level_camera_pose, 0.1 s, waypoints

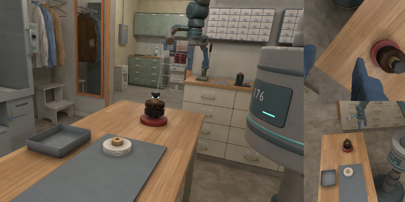R 192 96 987, 1 100 0, -100 1 -7, 60. Base. Camera 1202, 2 26 96, 100 -7 0
R548524497501600500400501493060 B500500500

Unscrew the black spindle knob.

R537528500501600500416501554060
